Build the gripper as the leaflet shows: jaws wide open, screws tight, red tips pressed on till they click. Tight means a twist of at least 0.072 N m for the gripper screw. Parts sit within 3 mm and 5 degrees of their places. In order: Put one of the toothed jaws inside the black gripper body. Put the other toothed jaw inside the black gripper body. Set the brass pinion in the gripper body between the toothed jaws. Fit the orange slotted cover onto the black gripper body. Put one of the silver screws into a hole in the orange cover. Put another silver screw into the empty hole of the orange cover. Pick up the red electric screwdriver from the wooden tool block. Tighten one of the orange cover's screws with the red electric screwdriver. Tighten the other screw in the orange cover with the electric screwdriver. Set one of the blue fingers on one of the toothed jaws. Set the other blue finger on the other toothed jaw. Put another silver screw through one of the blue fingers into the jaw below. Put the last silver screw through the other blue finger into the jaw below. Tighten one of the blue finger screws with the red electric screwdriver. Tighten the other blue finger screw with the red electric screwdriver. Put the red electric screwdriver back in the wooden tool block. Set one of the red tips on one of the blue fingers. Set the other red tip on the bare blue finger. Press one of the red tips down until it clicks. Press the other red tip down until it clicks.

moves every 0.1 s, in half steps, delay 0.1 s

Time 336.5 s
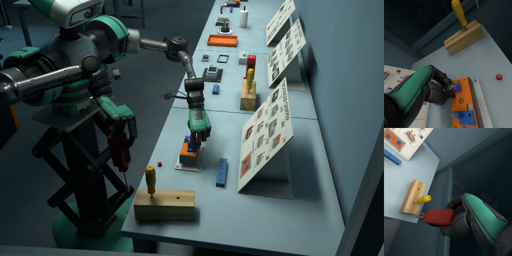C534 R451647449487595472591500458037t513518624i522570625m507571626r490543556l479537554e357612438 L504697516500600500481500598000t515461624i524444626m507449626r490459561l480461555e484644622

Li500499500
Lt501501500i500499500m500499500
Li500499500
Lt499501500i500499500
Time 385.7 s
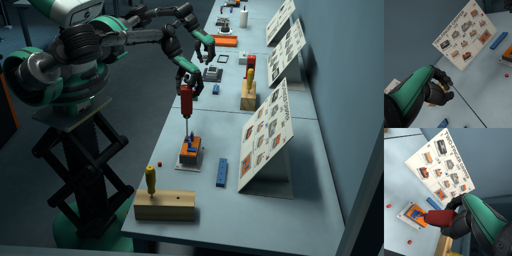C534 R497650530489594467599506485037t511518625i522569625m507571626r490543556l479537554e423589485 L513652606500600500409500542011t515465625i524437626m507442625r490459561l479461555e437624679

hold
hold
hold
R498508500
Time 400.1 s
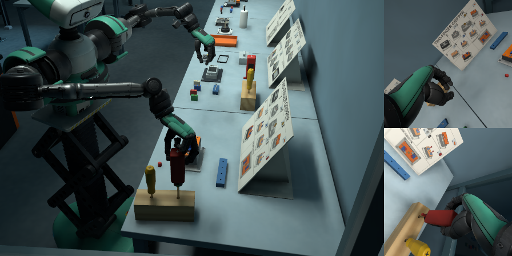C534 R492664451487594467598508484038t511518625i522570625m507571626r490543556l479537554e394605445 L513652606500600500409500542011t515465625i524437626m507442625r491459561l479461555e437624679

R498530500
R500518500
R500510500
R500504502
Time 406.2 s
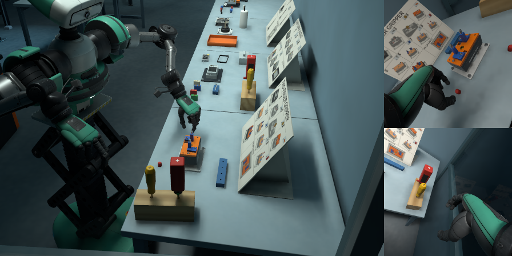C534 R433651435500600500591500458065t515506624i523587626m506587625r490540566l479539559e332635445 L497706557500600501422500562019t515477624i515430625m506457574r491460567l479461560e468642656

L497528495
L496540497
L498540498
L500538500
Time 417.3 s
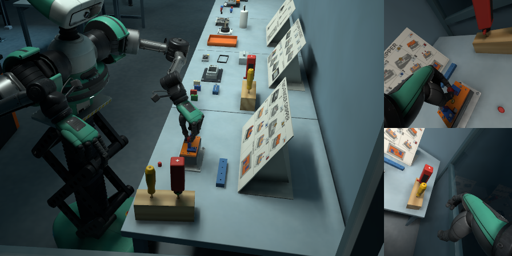C534 R433652435500600500591500458065t515506624i523587626m506587625r490540566l479539559e332635445 L499690516498600497422501563001t514465624i516443625m507455563r490457556l478458551e484645619

L504502501
L502502502
L500502502t506471487
hold
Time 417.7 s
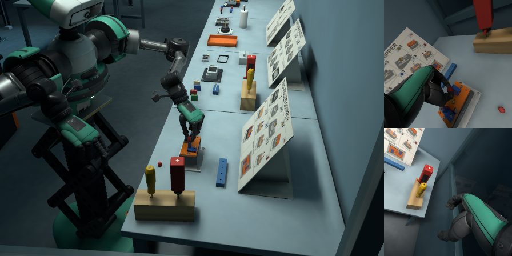C534 R433652435500600500591500458065t515506624i523587626m506587625r490540566l479539559e332635445 L500690516498600497422500563001t514465624i516443625m507455563r490457556l478458551e484645619

Lt505477491i504522490
Lt501492498i501508498
Lt500501500i500499500
Li499499500
Lt500502500i500499500
Lt500502500i500498500
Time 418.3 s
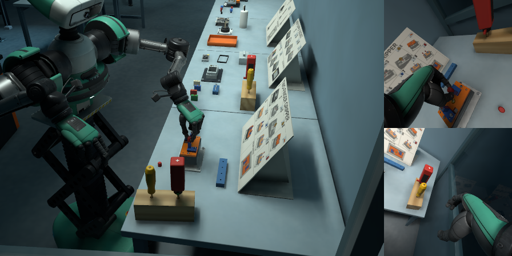C534 R433652435500600500591500458065t515506624i523587626m506587625r490540566l479539559e332635445 L499690516498600497422500563004t514467624i516441625m507455563r490457556l478458551e484645619

Lt500505500i499494500m500500502r500501501l500501501
Lt501508500i499490499m500500504r500503503l501502504
Lt501506500i499493500m500501504r500502506l500501503
Lt501503500m499501507l501502505
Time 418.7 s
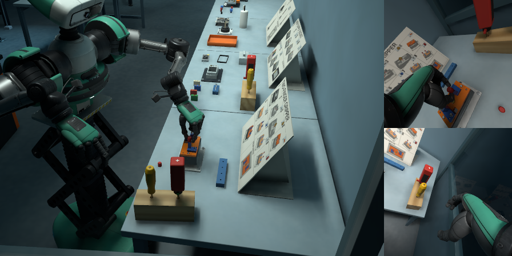C534 R433652435500600500591500458065t515506624i523587626m506587625r490540566l479539559e332635445 L500691516498600497422500563011t514472624i515436625m507455565r490459557l478459552e484645619

Lr500500503l500500503
Lm500499504r500500502l500500503
Lm500500502r500500502l500500502
Lm500500502r500500502
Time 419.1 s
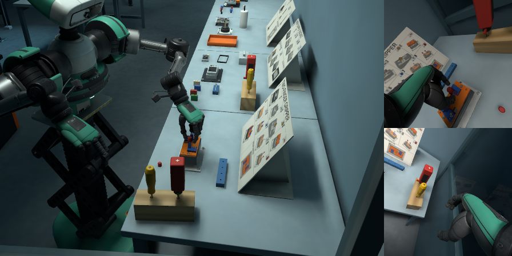C534 R433652435500600500591500458065t515506624i523587626m506587625r490540566l479539559e332635445 L500691516498600497422500563016t515475624i515432625m506456571r490460563l478460557e484645619

Lr500500502
L500496500t500502500i500498500m500500502r500500502l501500501
L500482500r500500502
L496468499e504480499
L474456498l500501501
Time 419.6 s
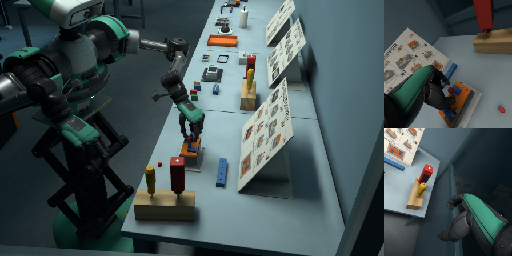C534 R433652435500600500591500458065t515506624i523587626m506587625r490540566l479539559e332635445 L500688516498600497422500563018t515477624i515430626m506456574r490460566l479460559e484644619

L446456496502500498500
L417470490
L401492488
L407526488502500500500
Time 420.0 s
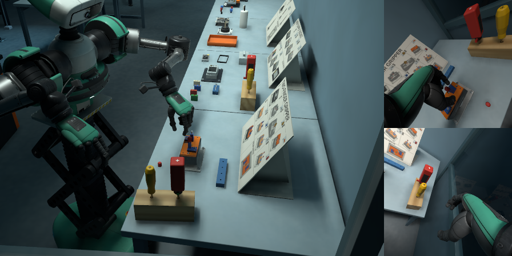C534 R433652435500600500591500458065t515506624i523587626m506587625r490540566l479539559e332635445 L487681515499600498422501563019t515477624i515430626m506456574r490460566l479461560e485641616

L426558491504500499500
L446584494e492534475
L458598496502500500500e488538482
L474588496
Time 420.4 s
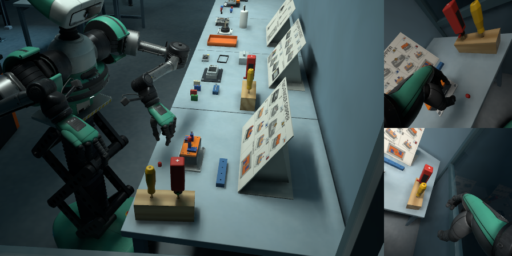C534 R433652435500600500591500458065t515506624i523587626m506587625r490540566l479539559e332635445 L473694513500600500422500563019t515477624i515430626m506456574r490460566l479461560e484646610

L486570498
L494538499500500500500
hold
hold
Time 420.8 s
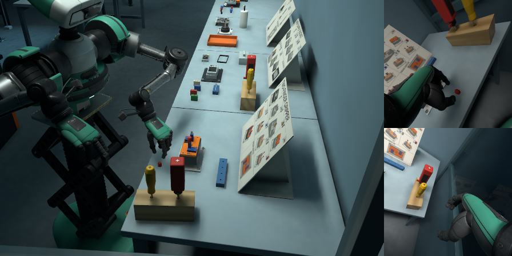C534 R433652435500600500591500458065t515506624i523587626m506587625r490540566l479539559e332635445 L470706513500600500422500563019t515477624i515430626m506456574r490460566l479461560e482653608

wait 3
L500500500
hold
hold
L500514498
L500528498
L500540498
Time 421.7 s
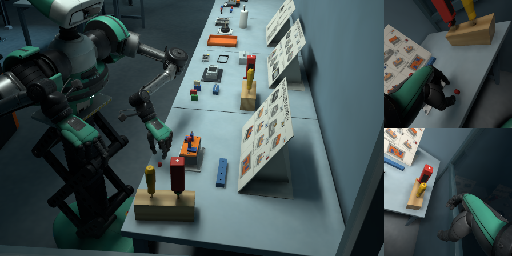C534 R433652435500600500591500458065t515506624i523587626m506587625r490540566l479539559e332635445 L470708512500600500422500563019t515477624i515430626m506456574r490460566l479461560e482653608

L500542498500500498500
L500540500e496512497
L500532500e498508498
L500522500
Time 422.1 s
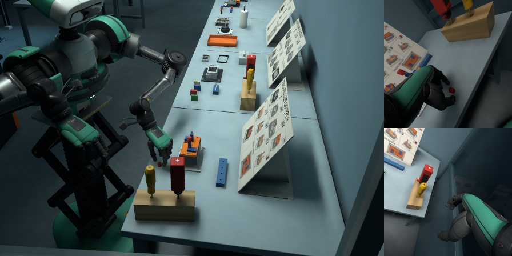C534 R433652435500600500591500458065t515506624i523587626m506587625r490540566l479539559e332635445 L470716512500600500422500563019t515477624i515430626m506456574r490460566l479461560e481657608

L500512500
hold
hold
hold
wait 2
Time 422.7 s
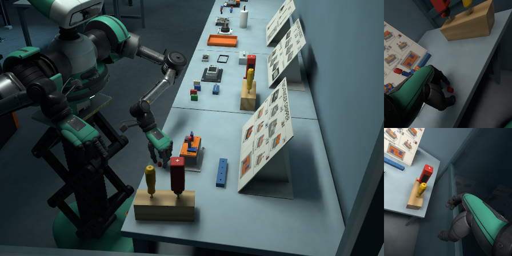C534 R433652435500600500591500458065t515506624i523587626m506587625r490540566l479539559e332635445 L470718512500600500422500563019t515477624i515430625m506456574r490460566l479461560e480657608

L498500500t500496500i500505500
L498496500502498502500
L498494500t500496500
L500496500500500500500t500497500i500505500
Lt500497500i500505500
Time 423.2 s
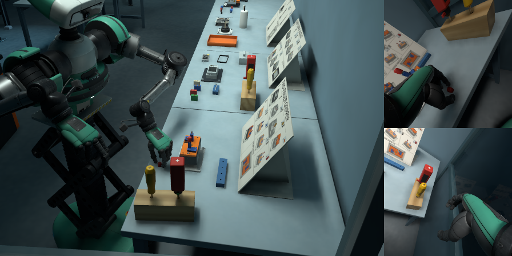C534 R433652435500600500591500458065t515506624i523587626m506587625r490540566l479539559e332635445 L470717512499600501422499562013t515473624i515435625m506456574r490460566l479461560e480657607

Lt500497500i500505500
Lt500496500i501506500
Li501505500
Lt500496500i501506500
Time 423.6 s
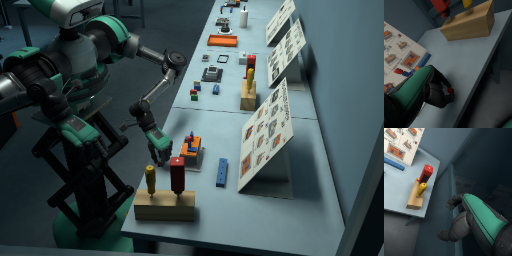C534 R433652435500600500591500458065t515506624i523587626m506587625r490540566l479539559e332635445 L470717512500600500422500563006t515469624i516441626m506456574r490460566l479461560e480657607

Lt500501500i500502499
Lt500496499i500505498m500500499r500500499l500500499
Lt501492498i501508497m500500497r500500497l501500497
Lt501491498
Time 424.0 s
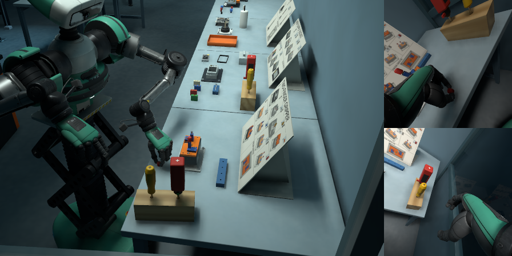C534 R433652435500600500591500458065t515506624i523587626m506587625r490540566l479539559e332635445 L470717512500600500422500563004t515469624i516443625m506456574r490460566l478461559e480657607

Lt501491498m500500497r500500497l501499497
Li501508498m500500497r500500497l501499497
Lm500500497
Lr500500498l501501499
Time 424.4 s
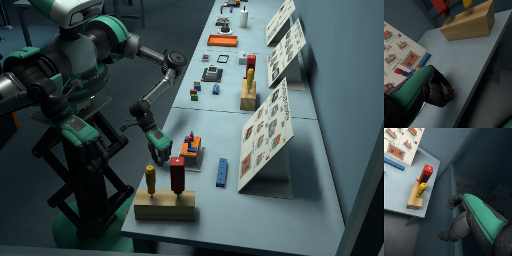C534 R433652435500600500591500458065t515506624i523587626m506587625r490540566l479539559e332635445 L470717512500600500422500563003t515467624i516444626m506456570r490460562l479460555e480657608

hold
Lm500500499l501501499
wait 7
L500482500
L502464502
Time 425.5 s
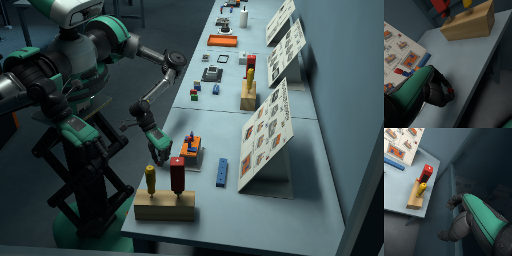C534 R433652435500600500591500458065t515506624i523587626m506587625r490540566l479539559e332635445 L470717512500600500422500563003t515468624i516444626m506456568r491460560l480461554e480657607

L507440505
L513426510e512462512
L524408514e515452518
L532400519e515448524
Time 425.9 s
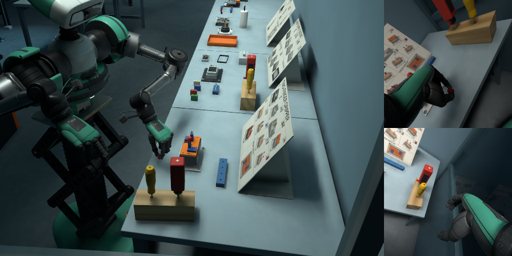C534 R433652435500600500591500458065t515506624i523587626m506587625r490540566l479539559e332635445 L471706513500600500422500563003t515468624i516444626m506456568r491460560l480461554e482653609

L539404522e512452528
L545412525
L562438533
L578464544
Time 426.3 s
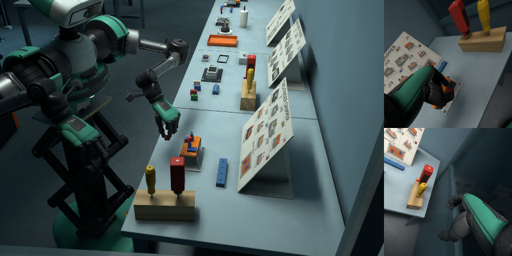C534 R433652435500600500591500458065t515506624i523587626m506587625r490540566l479539559e332635445 L479687517500600500422500562003t515468624i516444626m506456568r491460560l480461554e485643615

L592484550
L591498552
L567514538500500498500
L537526522
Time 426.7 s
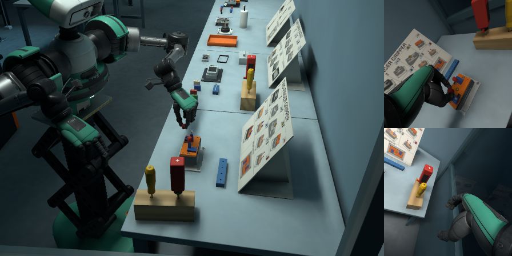C534 R433652435500600500591500458065t515506624i523587626m506587625r490540566l479539559e332635445 L496682527499600500422499562003t515468624i516444626m506456568r491460560l480461554e483640627

L513520506
L504510503
L500500500
hold
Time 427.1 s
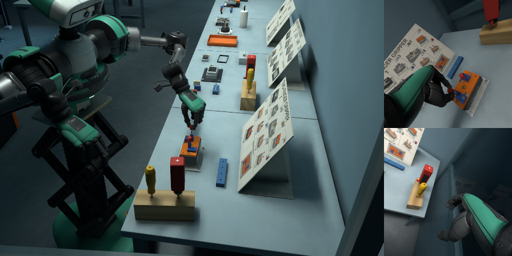C534 R433652435500600500591500458065t515506624i523587626m506587625r490540566l479539559e332635445 L501686529500600501422500563003t515468624i516444626m506456568r491460560l480461554e482641630

hold
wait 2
L500504500496500501500
L500508500493500503500
hold
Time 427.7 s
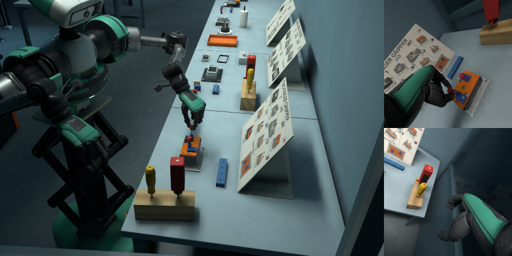C534 R433652435500600500591500458065t515506624i523587626m506587625r490540566l479539559e332635445 L501686529500600500422500563003t515468624i516444626m506456568r491460560l480461554e482641631

hold
hold
hold
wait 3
L500504500498500500500e501492504
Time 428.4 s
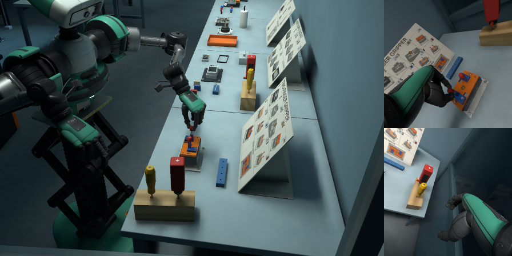C534 R433652435500600500591500458065t515506624i523587626m506587625r490540566l479539559e332635445 L501687529499600498422501562003t515468624i516444626m506456568r491460560l480461554e482642632

L502508502e499496506
L502508502
L502506500
L500506500
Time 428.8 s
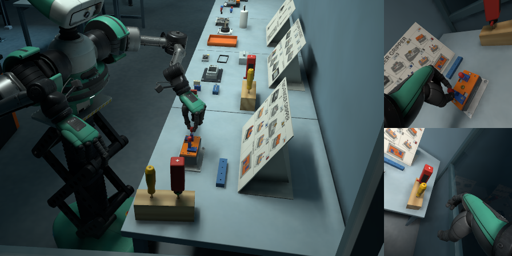C534 R433651435500600500591500458065t515506624i523587626m506587625r490540566l479539559e332635445 L502688530499600497422501562003t515468624i516444626m506456568r491460560l480461554e481641632

hold
L500504500
hold
hold
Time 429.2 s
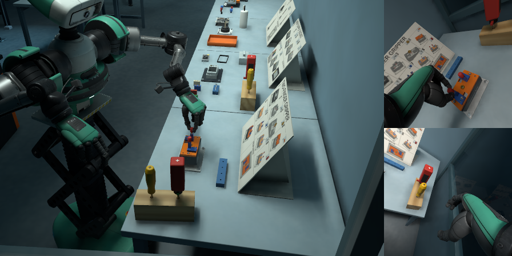C534 R433652435500600500591500458065t515506624i523587626m506587625r490540566l479539559e332635445 L502689529499600497422501562003t515468624i516444626m506456568r491460560l480461554e481642632

hold
L498504502
hold
hold
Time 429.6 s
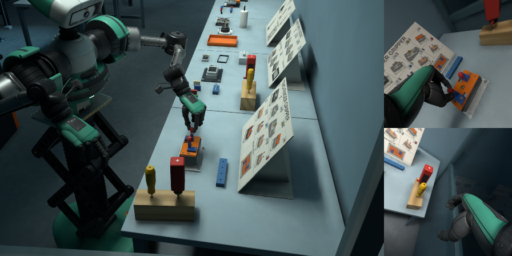C534 R433652435500600500591500458065t515506624i523587626m506587625r490540566l479539559e332635445 L502689529499600497422502562003t515468624i516444626m506456568r491460560l480461554e481642632

hold
Lt501489497i502512496m500500505r499500505l499500505
Lt502478492i504522490m500500503r499499502l499499503
Lt503469487i506531484m500500499r500499499l499499500
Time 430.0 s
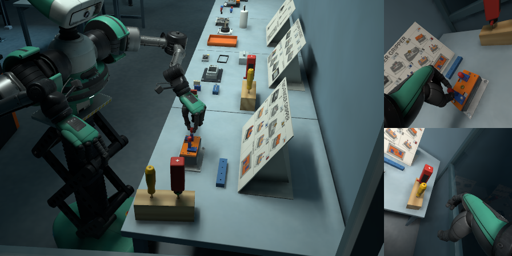C534 R433652435500600500591500458065t515506624i523587626m506587625r490540566l479539559e332635445 L502689529499600497422502562002t515468624i516444626m507456570r490460563l479461556e481642632

Ll501499497
Lt504470487
Lt505470487m500500497r500500497l501499498
Lt506470487m500500497l500500498
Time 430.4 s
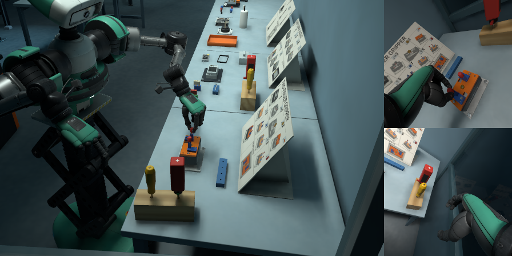C534 R433652435500600500591500458065t515506624i523587626m506587625r490540566l479539559e332635445 L502689529499600497422502562001t514466624i517444626m507456568r491459560l479460554e481642632

L500506500
L502508500m500500497r499499498l500499498
L502510502
L500512502
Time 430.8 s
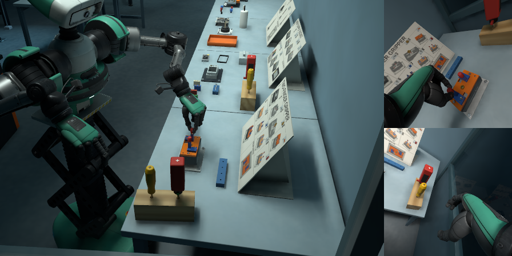C534 R433652435500600500591500458065t515506624i523587626m506587625r490540566l479539559e332635445 L502689529499600497422502562001t514466624i517444626m507456564r490459557l479459552e481642632

L500512502m500499499r500499499l500499499
L502514502
L502514502
L502514502
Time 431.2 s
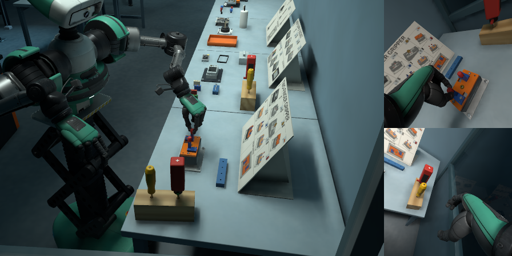C534 R433651435500600500591500458065t515506624i523587626m506587625r490540566l479539559e332635445 L502690529500600496422502563001t514466624i517444626m507455563r490458556l478458551e481643632

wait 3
L500510502
L500506502
L500504502
L500502502t507471487r500499499
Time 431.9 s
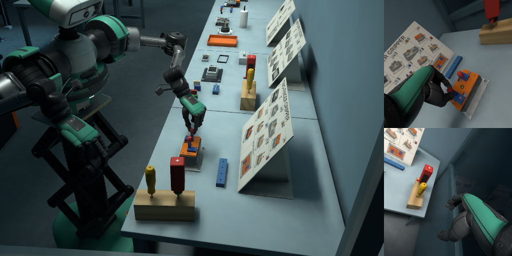C534 R433652435500600500591500458065t515506624i523587626m506587625r490540566l479539559e332635445 L502690529500600497422502562001t514466624i517444626m507455563r490458556l478458551e481643632

hold
hold
Lt502484495i502516494
Lt499500500i500501500r500501500
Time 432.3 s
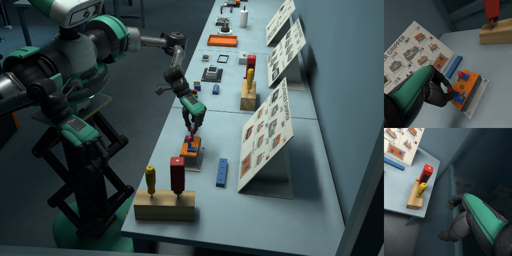C534 R433652435500600500591500458065t515506624i523587626m506587625r490540566l479539559e332635445 L502690530499600497422502562002t515466624i517444626m507455563r490457556l478458551e481643632

Lt499501500i500499500
Lt500502500i501499500
Lt500502499i500499499
Lt500503500i500498500
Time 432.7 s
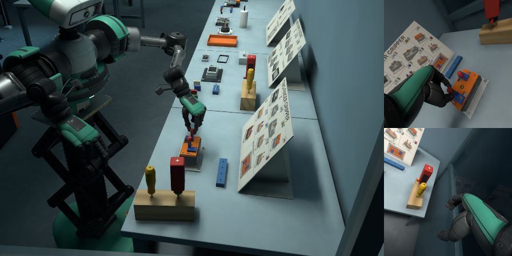C534 R433652435500600500591500458065t515506624i523587626m506587625r490540566l479539559e332635445 L502691530499600497422501563005t514468624i516442626m507455563r490458556l478458551e481643632

Lt500508500i499490499m500501504r500501504l500501503
Li499489499
Lt501505500i499492499m500501508r500501507l501502506
Lt501500500i499497500m500500505r500501505l500501503
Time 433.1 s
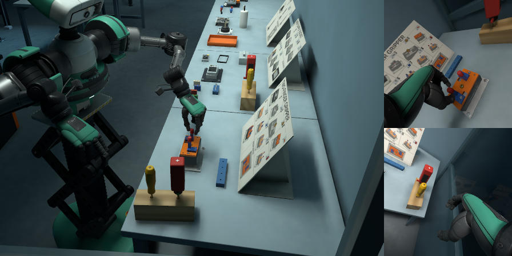C534 R433652435500600500591500458065t515506624i523587626m506587625r490540566l479539559e332635445 L502691530499600497422501562015t514475624i516434625m507456566r490459559l478459553e481643633

Lm500500506r500500504l500500503
Li500501500m500500502r500500502l500500502
Li500501500m500500502r500500502
Lm499500502r500500502
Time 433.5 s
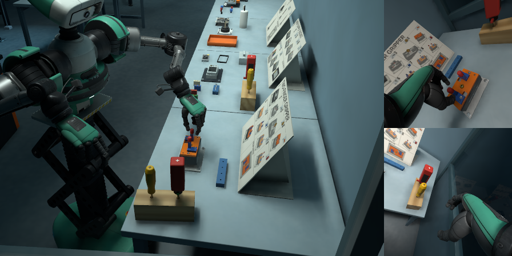C534 R433652435500600500591500458065t515506624i523587626m506587625r490540566l479539559e332635445 L502691530499600497422501562016t515475624i515431625m507456572r490460564l478460557e481643633

Ll500500501
L500494500
L498482500m500500501
L498470500502500498500l501501501
L500462500504500499500
